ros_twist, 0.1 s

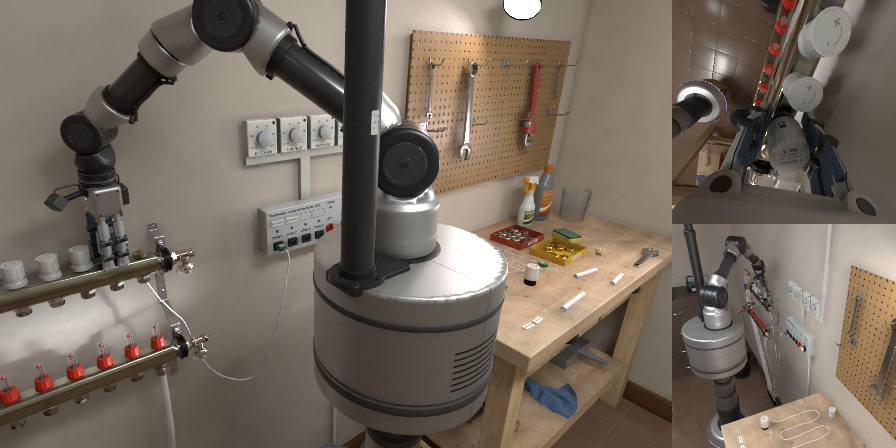R 450 407 306, 14 0 -99, 98 12 14, 47. Camera -477 547 689, 73 -58 -36, -62 -79 2

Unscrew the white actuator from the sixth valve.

twist: {linear: {x: 0.005, y: -0.001, z: -0.001}, angular: {x: 0.16, y: -0.02, z: -1.03}}
gripper: {position: 0.056}
